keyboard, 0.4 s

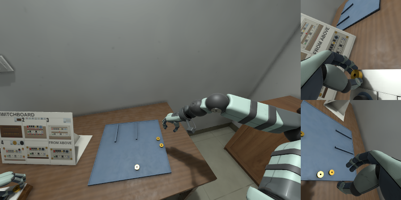R 107 440 347, 0 100 -1, -87 0 49, 35, tips 13 15 104, 20 63 105, 5 63 105, -9 34 56. L -579 563 127, 1 100 0, -58 1 -82, 17, tips 13 -24 104, 20 -53 106, 5 -55 106, -9 -36 47. Base. Camera 1410, 0 59 81, 100 0 0

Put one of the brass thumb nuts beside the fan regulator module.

R> d1 s1 L> f1 s1 q37 z3 thumb 0 7 1 index 0 -5 1 middle 0 -4 0
